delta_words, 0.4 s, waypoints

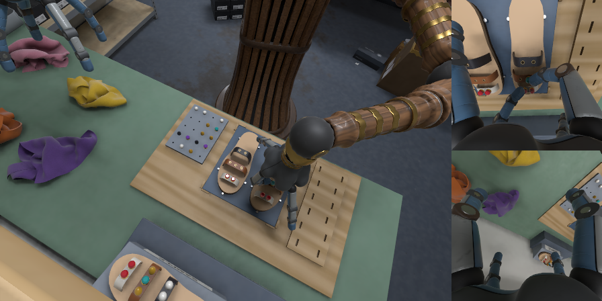R -380 392 442, -3 96 -28, 80 -14 -58, 195, tips 0 -110 179, 109 0 179, 0 109 179, -109 0 179. L 186 641 196, 0 100 0, 97 0 26, 20, tips 0 20 163, 141 0 162, 0 -20 163, -143 0 161. Camera 743, 5 91 42, 100 -6 0

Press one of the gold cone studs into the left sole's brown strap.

R right 0t500500500m500500500 L left 49 away 44 cw 3 open 1t500501500i505500496m500500500r496500497
